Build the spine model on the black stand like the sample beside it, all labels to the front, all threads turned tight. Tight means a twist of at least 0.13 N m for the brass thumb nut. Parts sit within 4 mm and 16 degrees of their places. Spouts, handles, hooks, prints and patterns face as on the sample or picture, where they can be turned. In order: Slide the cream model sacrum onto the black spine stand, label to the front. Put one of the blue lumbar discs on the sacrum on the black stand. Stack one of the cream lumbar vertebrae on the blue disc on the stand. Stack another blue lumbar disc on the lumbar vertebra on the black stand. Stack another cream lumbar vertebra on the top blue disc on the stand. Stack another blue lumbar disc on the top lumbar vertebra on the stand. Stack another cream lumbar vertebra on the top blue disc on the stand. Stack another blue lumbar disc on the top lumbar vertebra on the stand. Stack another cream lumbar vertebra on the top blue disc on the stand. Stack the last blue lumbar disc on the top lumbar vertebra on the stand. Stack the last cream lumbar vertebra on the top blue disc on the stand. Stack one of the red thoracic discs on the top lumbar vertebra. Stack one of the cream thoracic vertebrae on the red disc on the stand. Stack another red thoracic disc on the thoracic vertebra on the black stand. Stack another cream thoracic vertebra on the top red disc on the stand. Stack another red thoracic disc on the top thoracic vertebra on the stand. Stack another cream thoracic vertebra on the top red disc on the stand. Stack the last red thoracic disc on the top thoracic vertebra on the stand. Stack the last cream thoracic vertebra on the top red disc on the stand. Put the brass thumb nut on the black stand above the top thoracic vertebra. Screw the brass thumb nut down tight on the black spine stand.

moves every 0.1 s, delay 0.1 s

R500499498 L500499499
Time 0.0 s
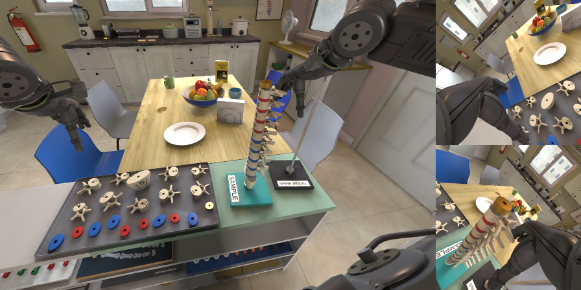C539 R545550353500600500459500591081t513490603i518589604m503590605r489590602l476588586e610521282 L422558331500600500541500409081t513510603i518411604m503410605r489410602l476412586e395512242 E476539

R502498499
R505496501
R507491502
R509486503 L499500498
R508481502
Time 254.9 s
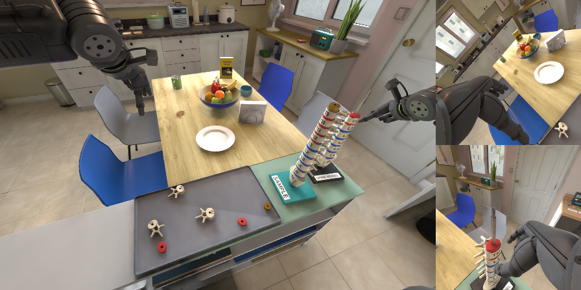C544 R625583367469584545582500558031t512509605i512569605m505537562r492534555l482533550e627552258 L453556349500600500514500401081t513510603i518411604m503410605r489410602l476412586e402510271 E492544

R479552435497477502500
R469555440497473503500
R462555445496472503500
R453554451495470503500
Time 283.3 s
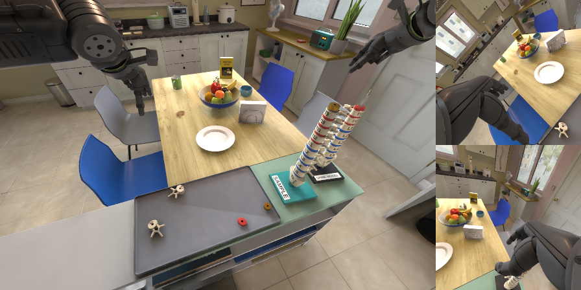C544 R590541373460589520544500590026t513513604i512566606m506537562r492533556l483533550e617541280 L453556349500600500514500401081t513510603i518411604m503410605r489410602l476412586e403510271 E492544

R411505499500475501500
R412512500500476501500
R412519500500476501500e476499529
R414525499500476501500e475500528
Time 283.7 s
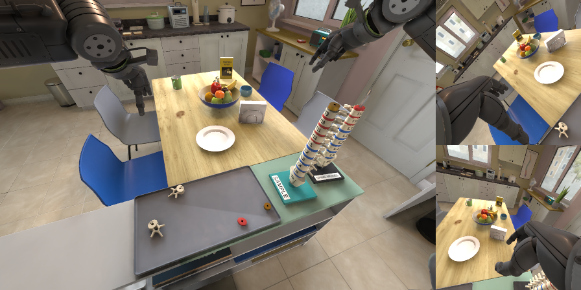C544 R563542373456590508518500598026t513513604i512566606m506537562r492533556l483533550e612538288 L453556349500600500514500401081t513510603i518411604m503410605r489410602l476412586e403510272 E492544

R415530498500476500500e472504530
R418535498500476500500e470510531
R419539497500476501500e467515532
R422544497500476501500e465520531
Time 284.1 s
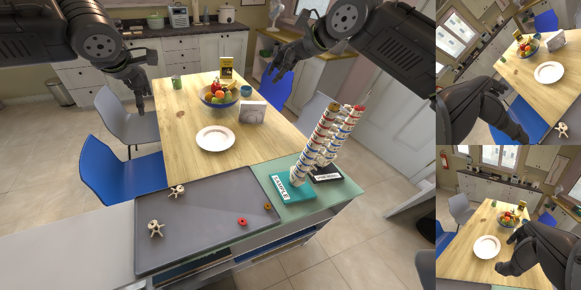C544 R536550372456590497492500600026t513513604i512566606m506537562r492533556l483533550e604539296 L453556349500600500514500401081t513510603i518411604m503410605r489410602l476412586e403510271 E492544

R424548496500477501500
R428553495500477501500
R430557493500477501500
R434561492500478501500
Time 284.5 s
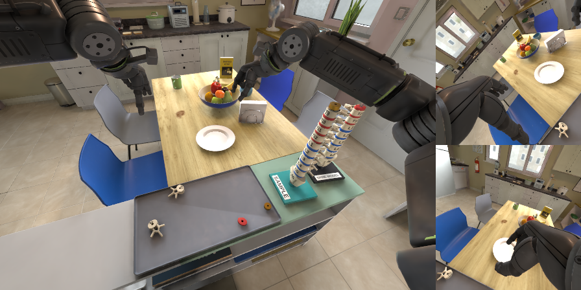C544 R513564371458590485467500594026t513513604i512566606m506537562r492533556l483533550e593544306 L453556349500600500514500401081t513510603i518411604m503410605r489410602l476412586e403510271 E492544

R438564492500478500500
R442568491500478500500e456533517
R446571490500479500500
R450574488501479501500
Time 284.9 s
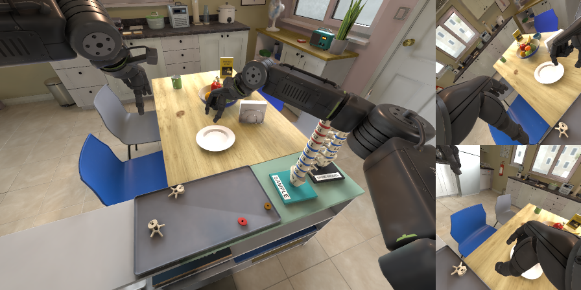C544 R493583369463590475445501583026t513513604i512566606m506537562r492533556l483533550e580554313 L453556349500600500514500401081t513510603i518411604m503410605r489410602l476412586e403510271 E492544

R454577486501480501500
R459579485501481501500
R464581483500482500500
R469581482501483500500
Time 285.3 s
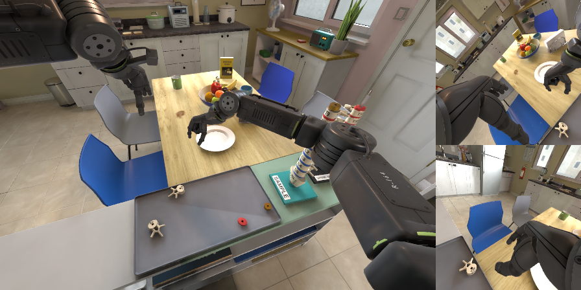C544 R478607365470590467427500569026t513513604i512566606m506537562r492533556l483533550e566567315 L454556349500600500514500401081t513510603i518411604m503410605r489410602l476412586e403510271 E492544

R473580480501484500500e453540490
R478573480501487500500
R483563481501490500500
R486549483501494500500
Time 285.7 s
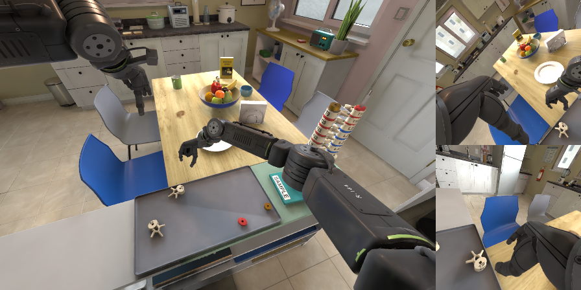C544 R469632359476590463416500554026t513513604i512566606m506537562r492533556l483533550e552580312 L454556349500600500514500401081t513510603i518411604m503410605r489410602l476412586e403510271 E492544

R489535485501496500500
R492521489
R496511493
hold
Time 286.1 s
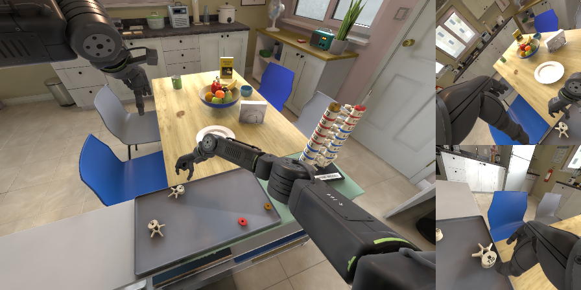C544 R465645355478590462413500549026t513513604i512566606m506537562r492533556l483533550e544587309 L454556349500600500514500401081t513510603i518411604m503410605r489410602l476412586e403510271 E492544

R500501498
hold
hold
hold
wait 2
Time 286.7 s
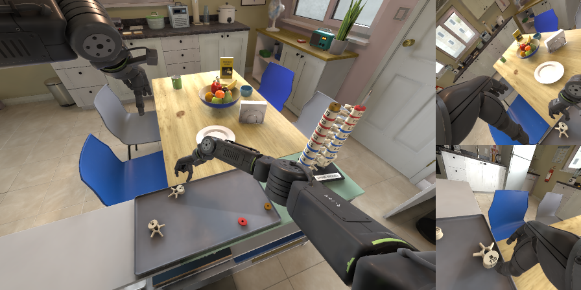C544 R464647354478590462413500549026t513513604i512566606m506537562r492533556l483533550e543588308 L454556349500600500514500401081t513510603i518411604m503410605r489410602l476412586e403510271 E492544

R503499498
hold
hold
hold
hold
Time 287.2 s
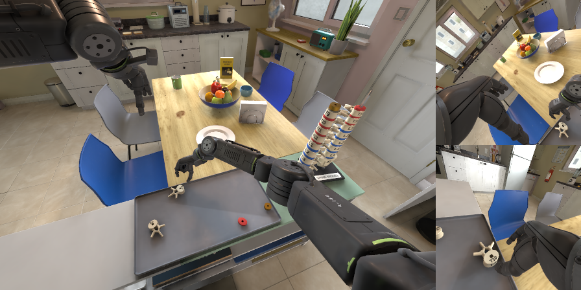C544 R465647354478590462413500549026t513513604i512566606m506537562r492533556l483533550e544588309 L454556349500600500514500401081t513510603i518411604m503410605r489410602l476412586e403510271 E492544

R497506492500499500500
R494513485500498500500
R492522482500497500500
R493526483500497500500
R495524489
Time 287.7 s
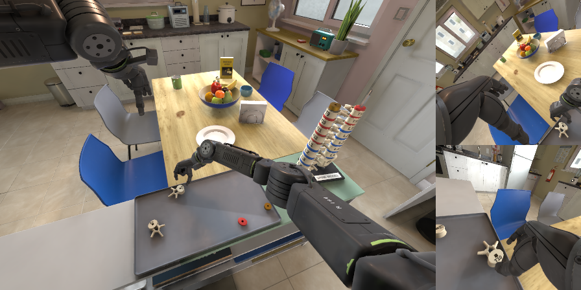C544 R463650351479590461412500548026t513513604i512566606m506537562r492533556l483533550e543590307 L454556349500600500514500401081t513510603i518411604m503410605r489410602l476412586e403510271 E492544

R498520494
R500512497
R501506498t500503500i500497500
R501502498t500505500i500494500
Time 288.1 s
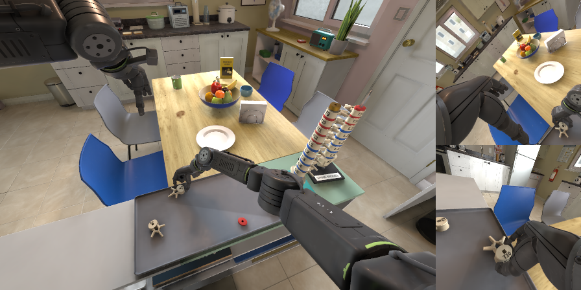C544 R462657349480590461411500546026t513513604i512566606m506537562r492533556l483533550e539593305 L454556349500600500514500401081t513510603i518411604m503410605r489410602l476412586e403510271 E492544

Rt500505500
R501500499t500505500i500494500
Rt500504500i500494500
Rt500505499i501493498r500500499l500500499
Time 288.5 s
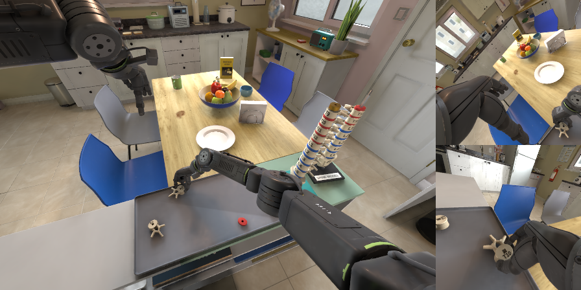C544 R462658349480590461411500546019t513517605i512561606m506537562r492533556l483533550e538593305 L454556349500600500514500401081t513510603i518411604m503410605r489410602l476412586e403510271 E492544

Rt501512497i502487496m500500498r500500498l500500498
Rt501518495i503482494m500500497r500500497
Ri502484495l500500498
Rt501519495i502483495m500500497r500500497l500500498
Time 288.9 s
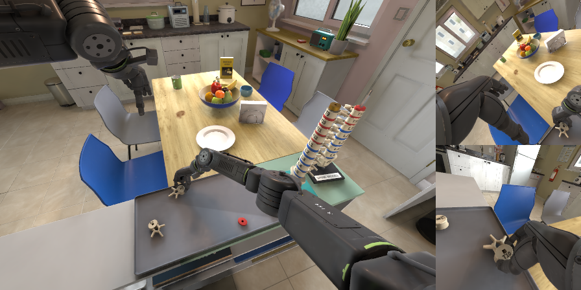C544 R462658349480590461411500546017t513517604i513558605m506537560r492533554l482533549e538593304 L454556349500600500514500401081t513510603i518411604m503410605r489410602l476412586e403510271 E492544

hold
R501497499m500500497r500500498l501500498
R501488499500502500500r500500498
R502476499500505500500
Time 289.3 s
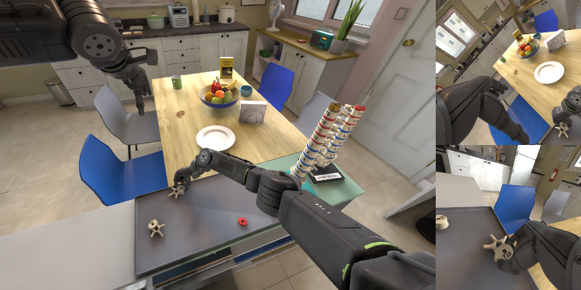C544 R462658349480590461411500546017t513518604i512558605m506537557r492533551l482533547e538593304 L454556349500600500514500401081t513510603i518411604m503410605r489410602l476412586e403510271 E492544

R504464500500510500500m500500498r500500498l500500498e536485514
R507457502500515500500e542478516
R511452504499518500500e543472516
R514450505499520501500m500501498r500501499l500501499e541469515
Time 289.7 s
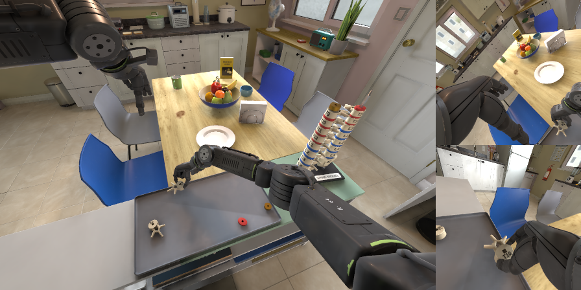C544 R462649350477590463416500554017t513518604i512558605m506537555r492533549l482533544e547589308 L454556349500600500514500401081t513510603i518411604m503410605r489410602l476412586e403510271 E492544

R517448507499521501500e539466513
R520445510499522501500e537463511
R528440515499525501500
R537434519499527501500r499501499l500501499
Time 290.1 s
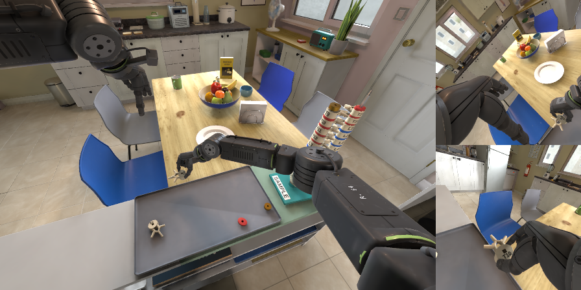C544 R467634352469590469430500571017t513518604i512558605m506538553r492534548l482534544e560579313 L454556349500600500514500401081t513510603i518411604m503410605r489410602l476412586e403510271 E492544

R547431522500529501500
R553431523500529501500
R558434523499528500500
R562437523499527500500e542468488
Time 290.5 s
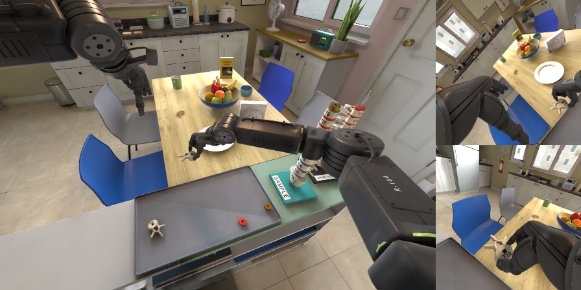C544 R479613359461590480454500589017t513518604i512558605m506538553r491535547l482535543e575567313 L454556349500600500514500401081t513510603i518411604m503410605r489410602l476412586e403510271 E492544

R566441522499526500500r500501500e541470485
R569443521499525500500e539472483
R572447519499524500500e539474480
R574450517500523500500e535477479
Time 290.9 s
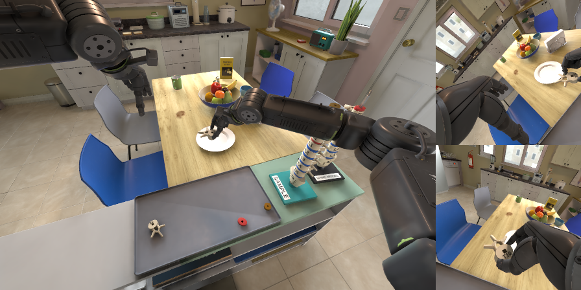C544 R499594367456589492481500598017t513518604i512558605m506538553r492535547l482535543e588557309 L453556349500600500514500401081t513510603i518411604m503410605r489410602l476412586e403510271 E492544

R576453515500522500500e535481476
R578455514500522500500e533484475
R580458512499521500500e530486475
R581460511499521500500e527486475
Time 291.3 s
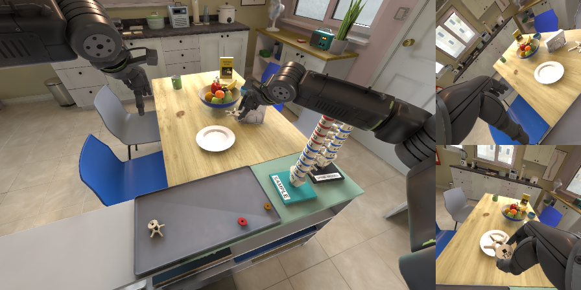C544 R522579373455589503505499600017t513518604i512558605m506538553r492535547l482535543e600550301 L453556349500600500514500401081t513510603i518411604m503410605r489410602l476412586e403510271 E492544

R582464509499520500500e526488473
R583465507500519500500
R584467505500519500500
R585469503500519500500
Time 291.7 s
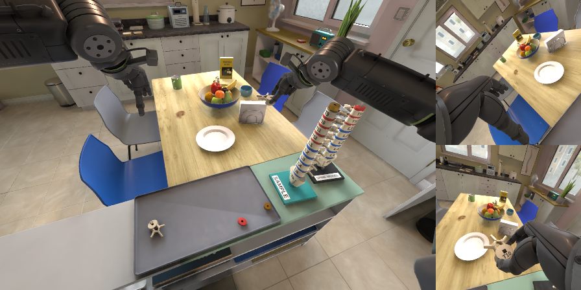C544 R548567377456589512527500596017t513518604i512558605m506538553r492535547l482535543e609546292 L453556349500600500514500401081t513510603i518411604m503410605r489410602l476412586e403510271 E492544

R587472501500519500500
R587476500500518500500
R587479499500518499500t500518495r500501499e513497481
R587482497500517499500e511496483
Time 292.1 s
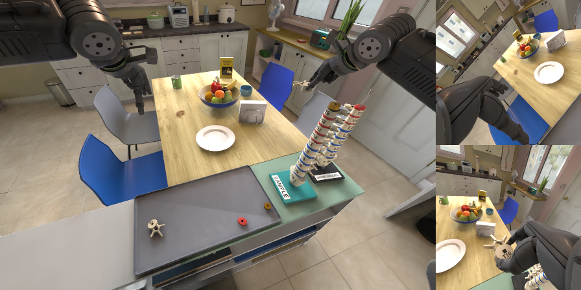C544 R575557379459589521546500589017t513518604i512558605m506538553r492535547l482535543e615545285 L453555349500600500514500401081t513510603i518411604m503410605r489410602l476412586e403510271 E492544

R587486496500517499500e509496486
R584490495500517500500e507498489
R576496495500516500500e505501492
R565501496500514500500e503502495
